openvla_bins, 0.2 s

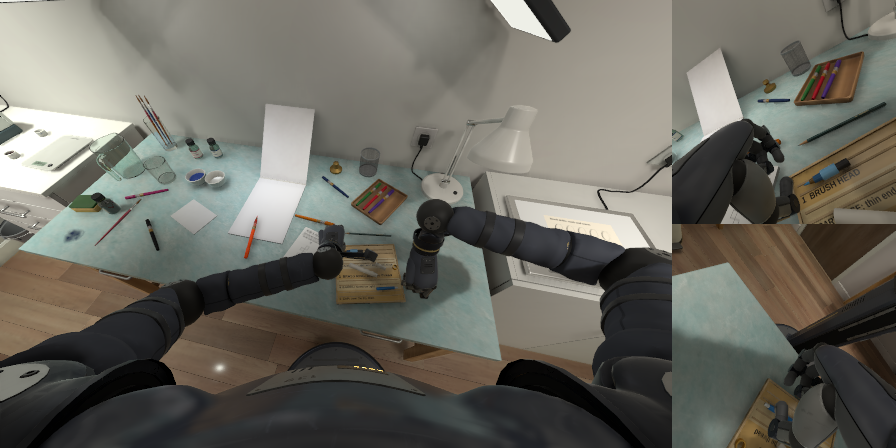R 216 150 621, -7 36 93, 5 93 -36, 10, tips 17 29 106, 18 65 108, 6 44 74, -10 40 66, -21 39 60. L 15 69 728, 12 39 91, 3 92 -40, 9, tips 17 -30 106, 18 -65 108, 6 -43 74, -10 -40 66, -21 -39 60. Base. Head 0 55. Camera 700, 0 -57 -82

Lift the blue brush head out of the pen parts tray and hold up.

128 128 128 128 128 128 29 128 128 128 128 128 128 128 128 128 128 128 128 128 128 128 138 137 143 107 116 134 21 128 128 128 128 128 128 128 128 128 128 128 128 127 128 127 128 128 128 128 128
